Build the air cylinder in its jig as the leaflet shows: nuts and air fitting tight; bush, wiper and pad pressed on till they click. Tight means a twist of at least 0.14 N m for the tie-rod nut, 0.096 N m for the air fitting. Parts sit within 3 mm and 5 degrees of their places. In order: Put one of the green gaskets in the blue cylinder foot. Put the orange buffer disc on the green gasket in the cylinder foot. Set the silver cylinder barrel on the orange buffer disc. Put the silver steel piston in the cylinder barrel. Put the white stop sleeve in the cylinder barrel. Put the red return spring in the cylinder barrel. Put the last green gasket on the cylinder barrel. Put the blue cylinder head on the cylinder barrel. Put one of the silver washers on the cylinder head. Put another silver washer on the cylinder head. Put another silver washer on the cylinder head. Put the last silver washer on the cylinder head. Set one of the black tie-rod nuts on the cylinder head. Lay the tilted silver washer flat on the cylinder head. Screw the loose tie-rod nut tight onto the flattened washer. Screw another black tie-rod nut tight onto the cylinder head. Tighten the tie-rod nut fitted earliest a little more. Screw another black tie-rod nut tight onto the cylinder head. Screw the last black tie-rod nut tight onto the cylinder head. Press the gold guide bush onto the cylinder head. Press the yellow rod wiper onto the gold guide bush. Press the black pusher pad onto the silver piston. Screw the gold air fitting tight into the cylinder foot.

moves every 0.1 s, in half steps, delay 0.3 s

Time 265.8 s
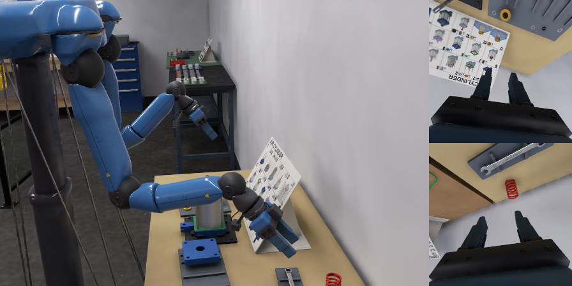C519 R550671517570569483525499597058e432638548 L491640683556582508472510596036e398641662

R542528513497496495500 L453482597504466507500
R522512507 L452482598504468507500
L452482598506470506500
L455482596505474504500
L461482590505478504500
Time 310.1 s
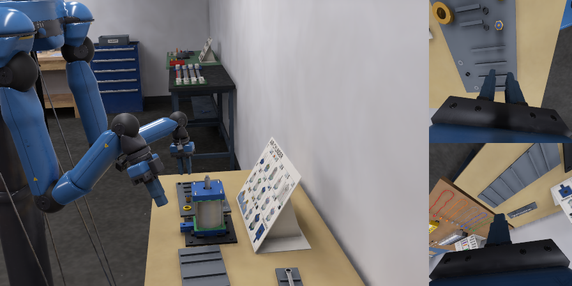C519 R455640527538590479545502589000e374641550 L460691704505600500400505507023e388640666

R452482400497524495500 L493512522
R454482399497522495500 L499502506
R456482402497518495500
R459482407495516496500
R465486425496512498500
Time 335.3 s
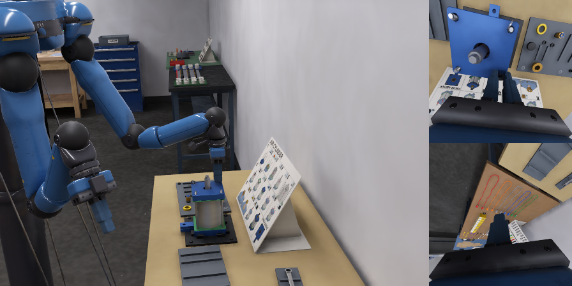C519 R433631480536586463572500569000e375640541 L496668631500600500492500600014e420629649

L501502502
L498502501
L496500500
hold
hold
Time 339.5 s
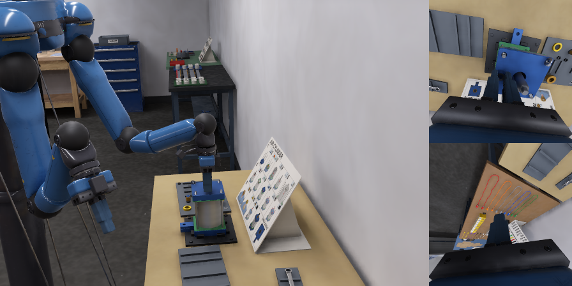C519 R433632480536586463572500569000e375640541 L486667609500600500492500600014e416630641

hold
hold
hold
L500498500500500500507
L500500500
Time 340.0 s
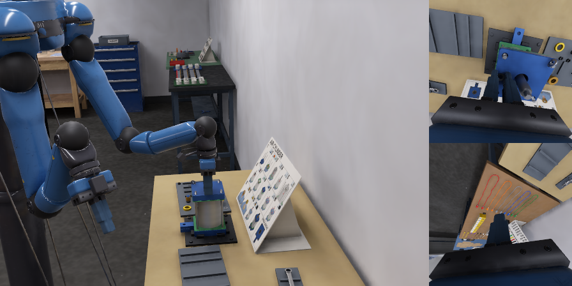C519 R433631480536586463572500569000e375640541 L487669609500600500492500600014e416630641

hold
L500502500
L500502500
hold
L500500500500500500497
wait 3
L500500500500500500497
L500500500500500500497
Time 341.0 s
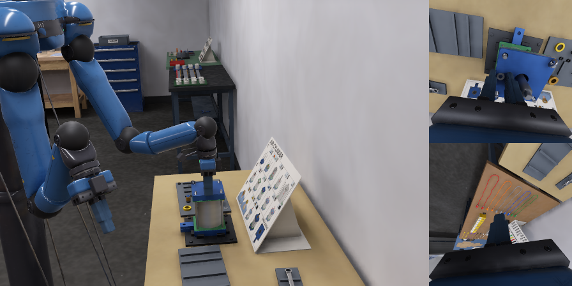C519 R433631480536586463572500569000e375640541 L487669609500600500492500600021e416630641

L500500500500500500497
L500500500500500500497
hold
L499500503500500500497
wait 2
L503488501
L508476502
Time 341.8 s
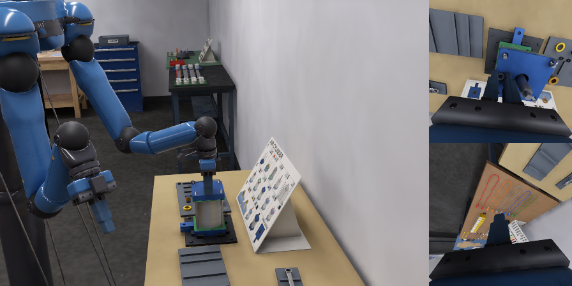C519 R433632480536586463572500569000e375640541 L487669609500600500492500600014e416630641

L522474505
L538478507
L553478516500500500497
L559478528
L548484548
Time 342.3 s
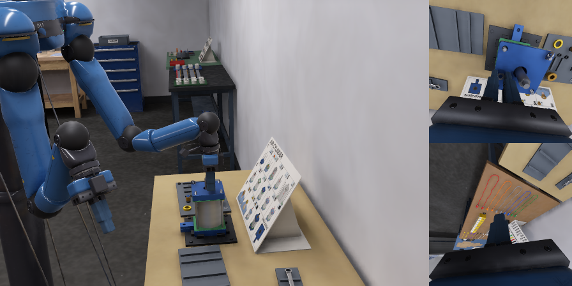C519 R433631480536586463572500569000e375640541 L492665610500600500492500600014e421627640

L527490564
L497498573499500498500
L473504572
L468512554
L477516531
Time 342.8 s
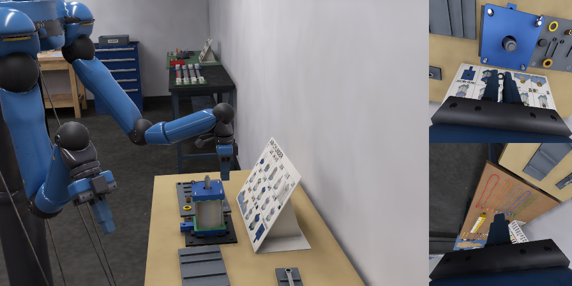C519 R434632480536586463572500569000e375640541 L501661624500600500492500600014e427624645

L490512511
L498504501
L502500499501500502500
hold
hold
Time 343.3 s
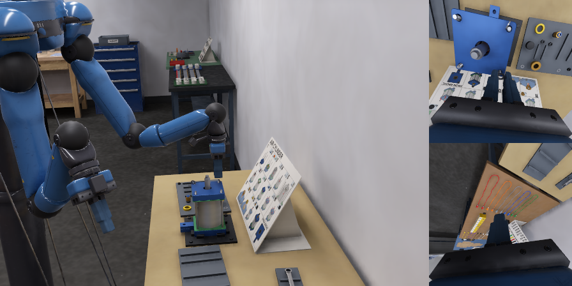C519 R433631480536586463572500569000e375640541 L496664632500600499492501600014e421628649

hold
L498504501
L500508500
L502512499
L502510499
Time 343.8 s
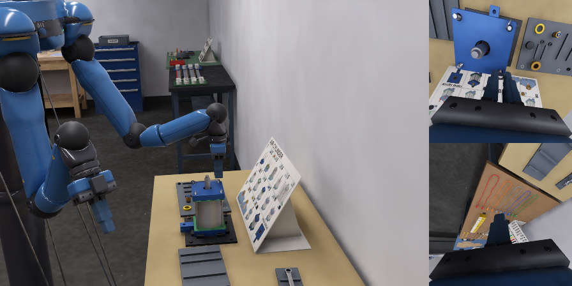C519 R433631480536586463572500569000e375640541 L496664632500600500492500600014e422628649

L500510500
L500508500
L498508501
L498508501
L498508501
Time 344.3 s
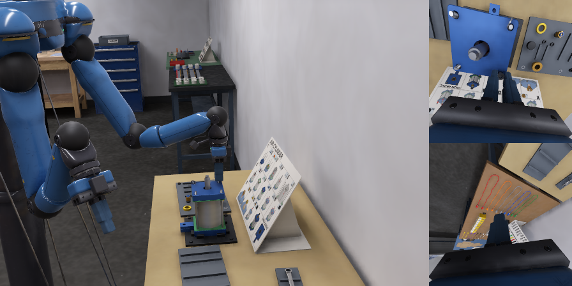C519 R433632480536586463572500569000e375640541 L496667632500600500492500600014e421629649

hold
L498502501
hold
hold
L500500500500500500514
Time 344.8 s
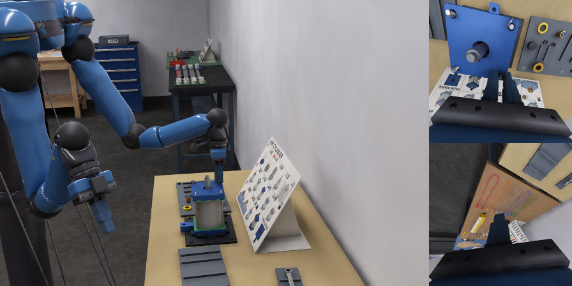C519 R433632480536586463572500569000e375640541 L496669632500600500492500600014e421629649

L500500500500500500508
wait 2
L500496500
L500478500500500496500
L502458499498500489500
L502452499497500488500
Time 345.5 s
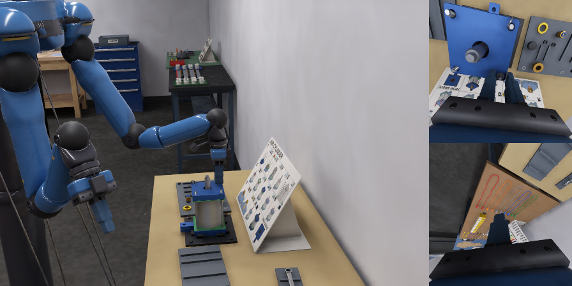C519 R433631480536586463572500569000e375640541 L496669632500600500492500600022e421629649

L500456500498500489500
L501474502
L500492500
hold
L500500500
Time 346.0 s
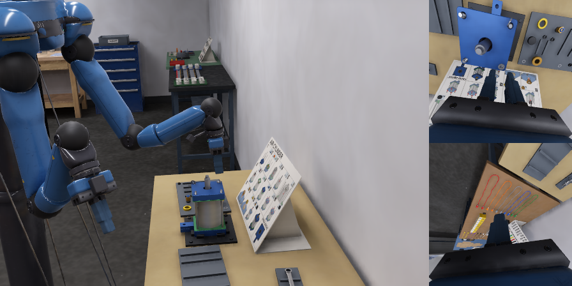C519 R433631480536586463572500569000e375640541 L497658632509600498492503600022e419629649

hold
hold
L500510522
L499524543500498500500
L499536568499496503500
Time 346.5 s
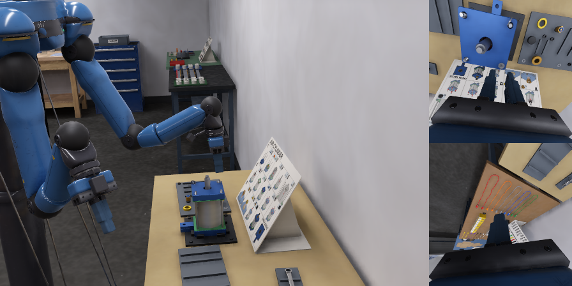C519 R433632480536586463572500569000e375640541 L497658632508600498492503600022e420629649

L500544584499494503500
L501548593499492503500
L499546594501492502500
L499546594501492502500
L496546593502490503500
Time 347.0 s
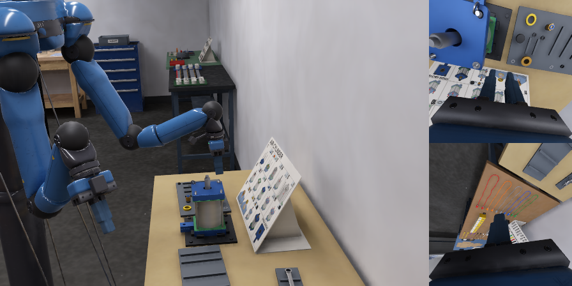C519 R433632480536586463572500569000e375640541 L497667648507600498488503599022e417631655

L496546593502490503500
L499546594502490503500
L501548593502490503500
L499550591501492502500
L498550589501492502500
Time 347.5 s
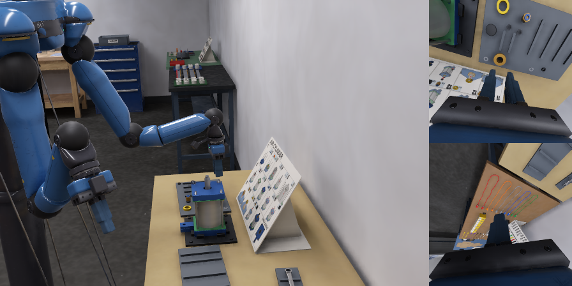C519 R433631480536586463572500569000e375640541 L496680674504600499480502598022e415632664

L498550582502492503500
L499544560501492502500
L500534536
L501518516503498501500
hold
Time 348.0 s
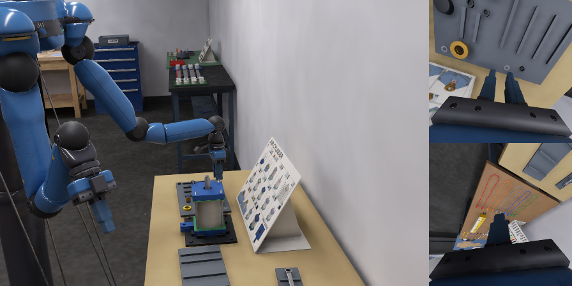C519 R433631480536586463572500569000e375640541 L496696699500600499471501596022e420629674

hold
hold
hold
L498500501
L498510501
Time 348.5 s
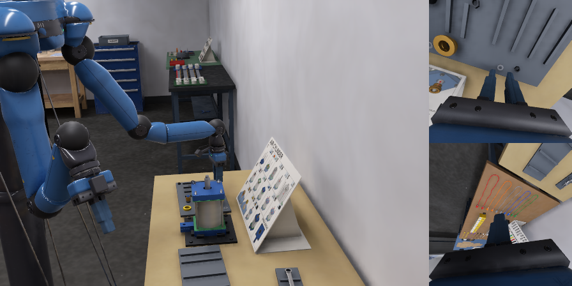C519 R433632480536586463572500569000e375640541 L496698701500600500470500595022e421628675

L500526500
L500538500497500499500
L500546500
L500542500
L500528500
L500514500
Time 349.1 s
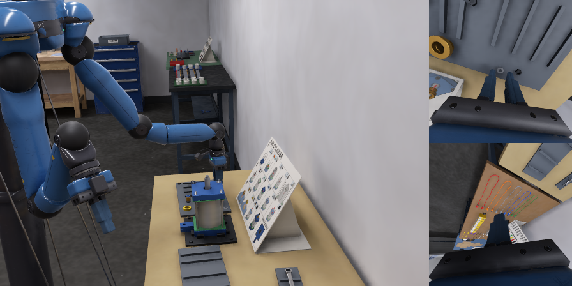C519 R433631480536586463572500569000e375640541 L495705701500600499470501595022e423627676

hold
hold
hold
L500502500500500500497
hold
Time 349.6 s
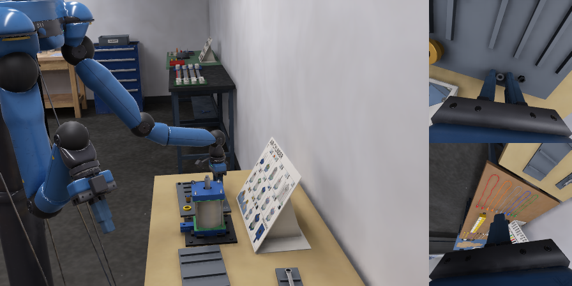C519 R433631480536586463572500569000e375640541 L496710701500600499470501595022e424626676

hold
hold
L500502500500500500497
hold
L500502500500500500497
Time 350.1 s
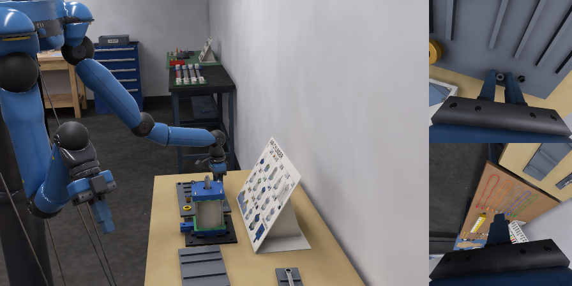C519 R433631480536586463572500569000e375640541 L496710701500600500470500595019e424626676

hold
L500502500500500500497
hold
hold
hold
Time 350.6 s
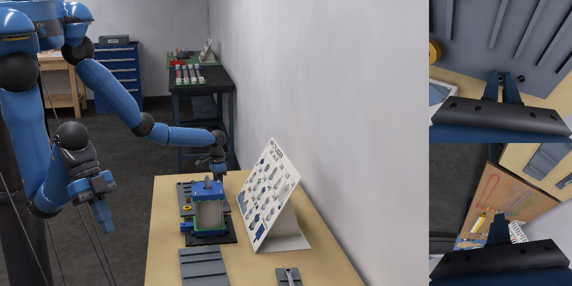C519 R433631480536586463572500569000e375640541 L496710701500600500470500595014e424626676

L499482498
L498462497499502498500
L491446489499504498500
L480440477499506498500
L468432459499508498500
L460430445499510498500
L456432433501512497500
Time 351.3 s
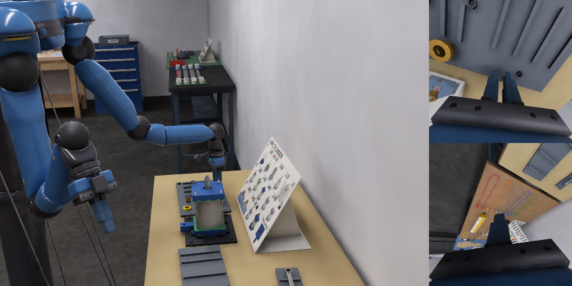C519 R433631480536586463572500569000e375640541 L494701699501600499472501596014e420628675

L457438426501512497500
L458444420499512498500
L460448416499514498500
L464450411500514496500
L467454409500514496500
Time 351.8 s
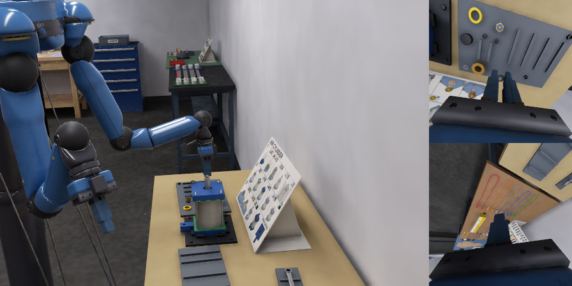C519 R433631480536586463572500569000e375640541 L484683682504600499482501598014e405636666

L472458406500514496500
L477460403500514496500
L482462399498514494500
L487466399497514492500
L493470397497514492500
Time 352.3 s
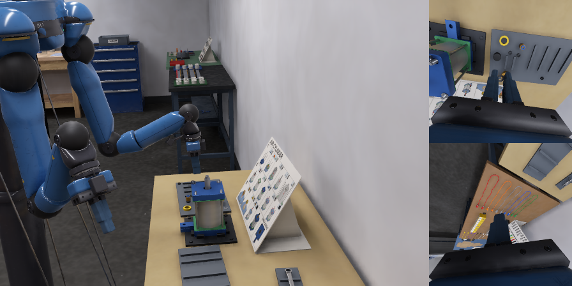C519 R433631480536586463572500569000e375640541 L475670657509600499495501600014e395639660

L496474395497514492500
L502480394498514494500
L509486396499514498500
L511496407501512502500
L511506421502510503500
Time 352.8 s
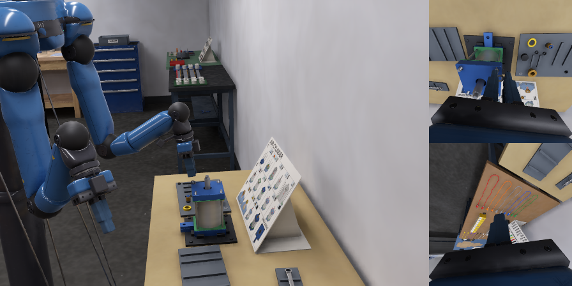C519 R433631480536586463572500569000e375640541 L473662630516599497508502600014e395639654

L511514447
L509518473501504502500
L501514490
hold
hold
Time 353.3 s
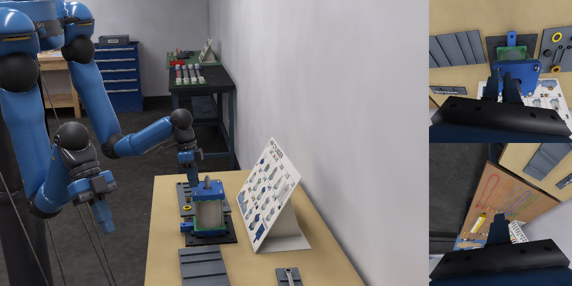C519 R433632480536586463572500569000e375640541 L476663609514599498517500599014e403636645

hold
hold
L500504500
L497508499
L496510500
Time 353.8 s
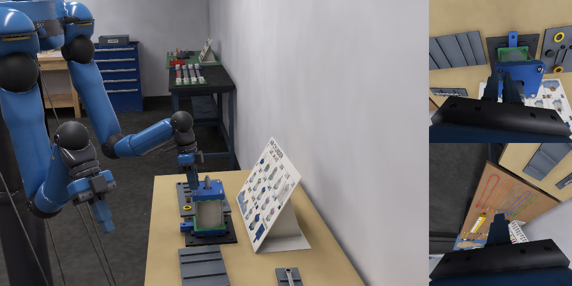C519 R433631480536586463572500569000e375640541 L476664608514599497518500598014e402636645

L496510500
L497508499
L499508498
L500508500
L500508500
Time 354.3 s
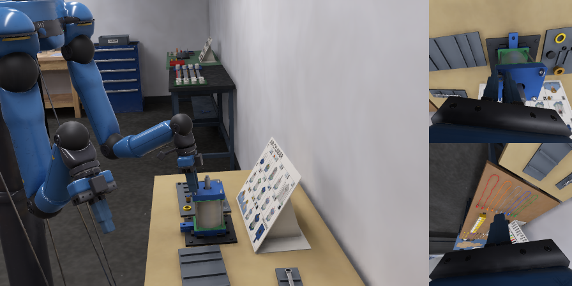C519 R433631480536586463572500569000e375640541 L475666608514599497518500598014e401636646

L500508500
L500510500
L500500500
hold
hold
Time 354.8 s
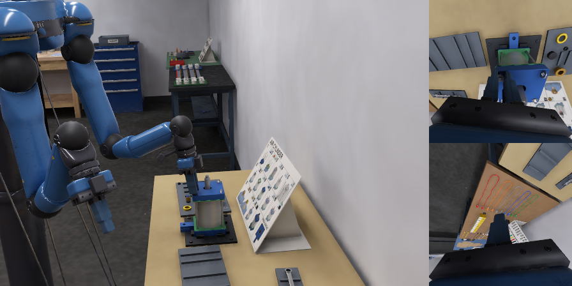C519 R433631480536586463572500569000e375640541 L475668608514599497518500598014e401637646

hold
hold
hold
hold
L498502501
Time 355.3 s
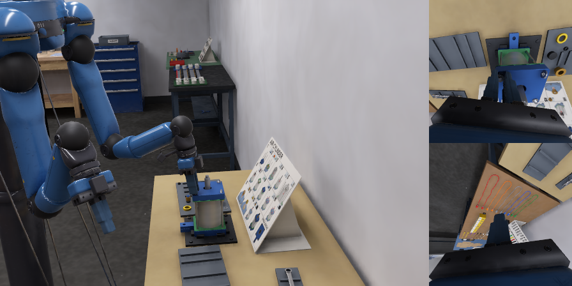C519 R433632480536586463572500569000e375640541 L475668608514599497518500598014e401637646

L498504501
L498506501
L498508501
L500500500
hold
hold
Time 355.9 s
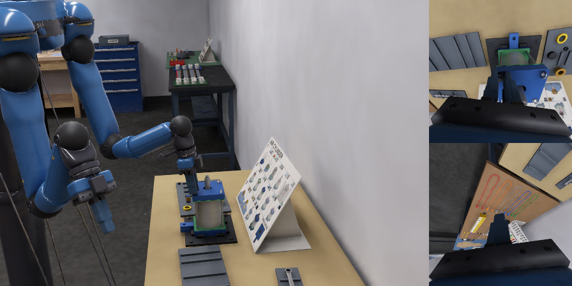C519 R433631480536586463572500569000e375640541 L475668608514599497518500598014e401637646

hold
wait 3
L498504501
L498508501
hold
L500500500
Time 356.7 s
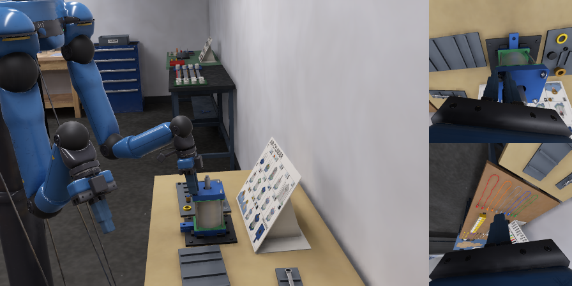C519 R433631480536586463572500569000e375640541 L475668608514599497518500598014e401637646

hold
hold
hold
hold
hold
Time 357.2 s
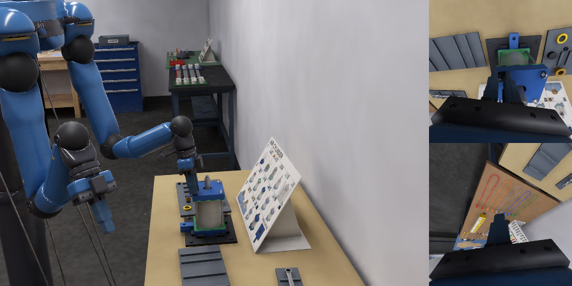C519 R433631480536586463572500569000e375640541 L475668608514599497518500598014e401637646

L501502502
L503502501
L501504502
L499502503
L498500504
L495500503
hold
L494500502
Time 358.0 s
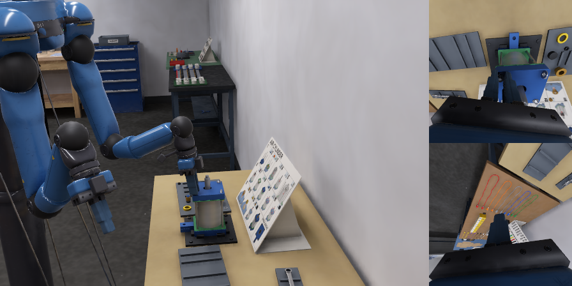C519 R433632480536586463572500569000e375640541 L475668608514599497518500598014e401637646

hold
L494500499
L497500499
L499500498
L500500500
L501500502
L499500503
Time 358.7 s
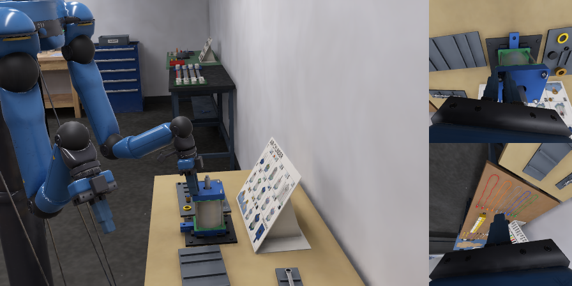C519 R433631480536586463572500569000e375640541 L475668608514599497518500598014e401637646

L497500502
hold
hold
hold
L498502501
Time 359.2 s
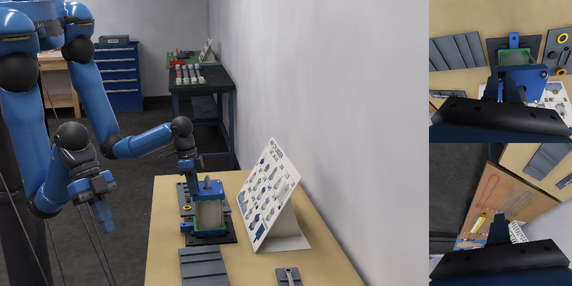C519 R433632480536586463572500569000e375640541 L475668608514599497518500598014e401637646

L498504501
hold
hold
hold
L498500501500500500508
hold
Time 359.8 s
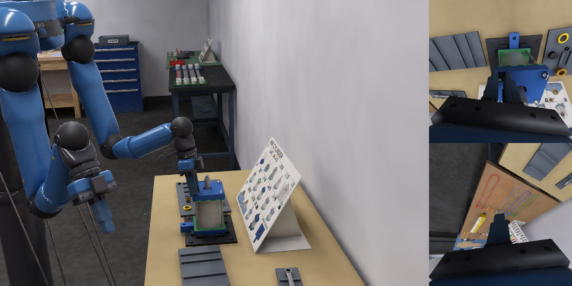C519 R433632480536586463572500569000e375640541 L475669608514599497518500598014e401637646

hold
hold
L500496500
L502478499499500498500
L502458499498500497500
L500450500498500497500
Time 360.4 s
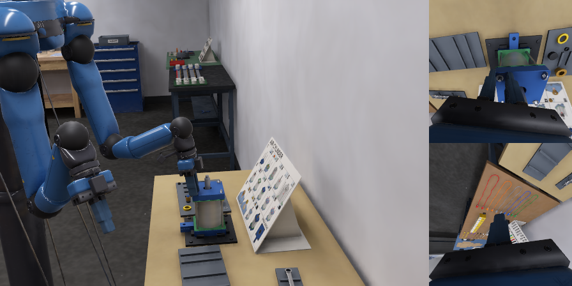C519 R433631480536586463572500569000e375640541 L475669608514599497518500598022e401637646

L500454500498500497500
L500472500
L500490500
hold
hold
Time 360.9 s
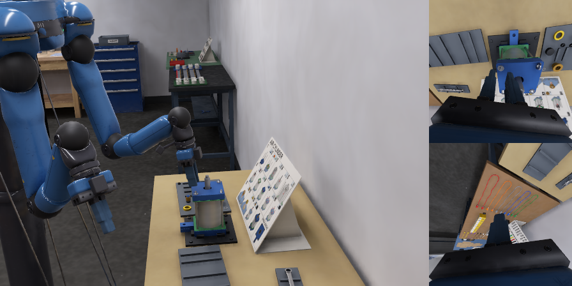C519 R433631480536586463572500569000e375640541 L475658608517598495518502598022e403636645

hold
hold
L498486508498502494500
L499476520496506491500
L497480547496508491500
L496492572498510494500
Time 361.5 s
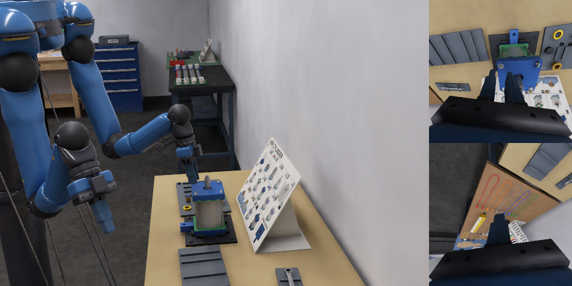C519 R433632480536586463572500569000e375640541 L475658608517598495518502598022e403636645

L503508589504512500500
L512524595508514505500
L521538591509514511500
L530544583510514515500
L537550576508514516500
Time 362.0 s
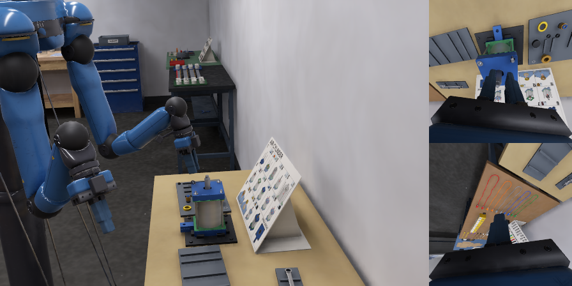C519 R433631480536586463572500569000e375640541 L476656626522597493527501596022e398638651

L543556570507514515500
L550558563505516511500
L555562555504514509500
L555568545504512507500
L556572538503512505500
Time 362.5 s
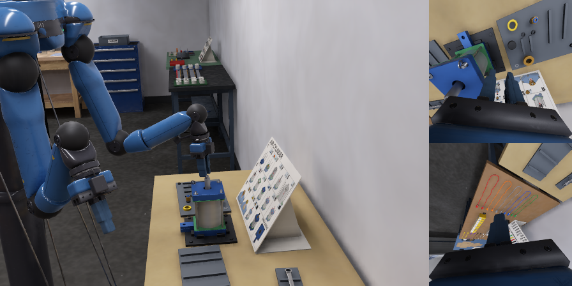C519 R433632480536586463572500569000e375640541 L487671649507600497542500591022e407636657

L551576527502512503500
L542578518504510502500
L528566510503508501500
L514546503
L504524500500502500500
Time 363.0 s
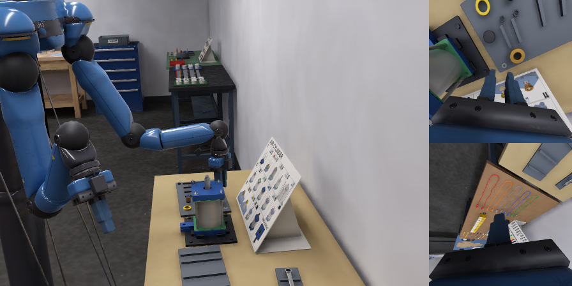C519 R433631480536586463572500569000e375640541 L500692659500600499552500585022e420630659

hold
hold
hold
hold
hold
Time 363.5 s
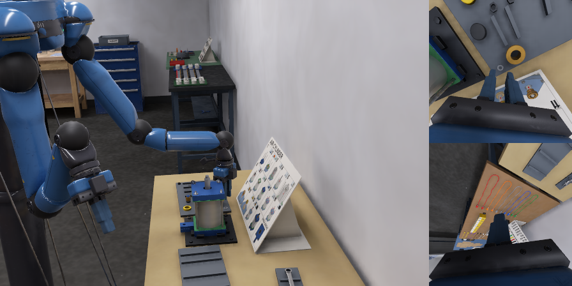C519 R433631480536586463572500569000e375640541 L502698659500600500554501584022e423628659

L501500497
L501500497
L502500499
hold
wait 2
L498516501
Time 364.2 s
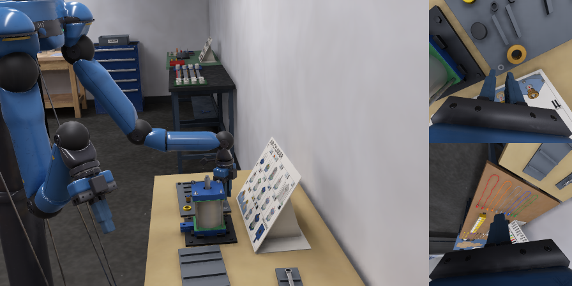C519 R433631480536586463572500569000e375640541 L503698659500600500554500584022e424628659

L498534501
L498544501502500499500
L501544502
L501534502
L500520500
hold
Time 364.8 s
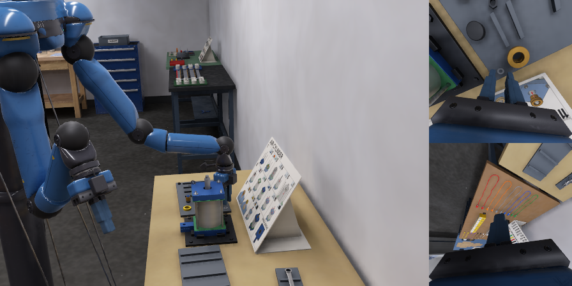C519 R433631480536586463572500569000e375640541 L502705659500600500554500584022e425627659

L500502500
hold
L500502500500500500497
hold
hold
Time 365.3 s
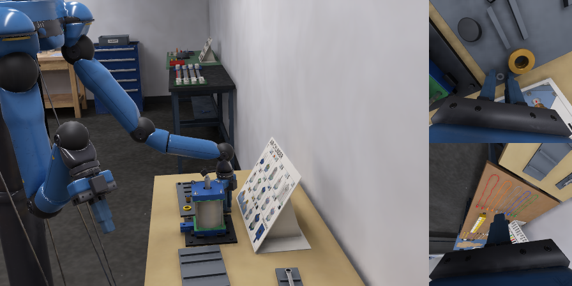C519 R433631480536586463572500569000e375640541 L502710659500600500554500584022e427626659

hold
L500502500499500498497
L500502500499500498497
hold
L500502500500500500497
hold
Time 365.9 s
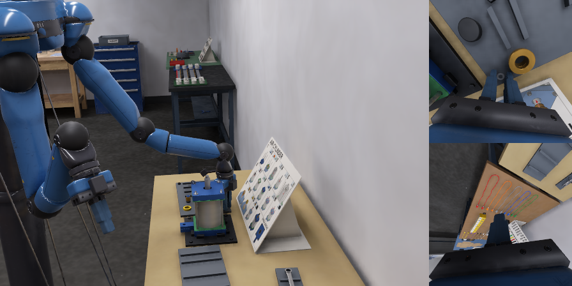C519 R433632480536586463572500569000e375640541 L502710659501600500554500584016e426626659

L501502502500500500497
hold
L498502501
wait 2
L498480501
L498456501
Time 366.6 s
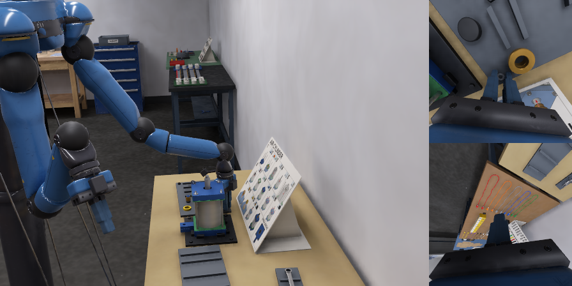C519 R433632480536586463572500569000e375640541 L503710659501600500554500584015e426626659

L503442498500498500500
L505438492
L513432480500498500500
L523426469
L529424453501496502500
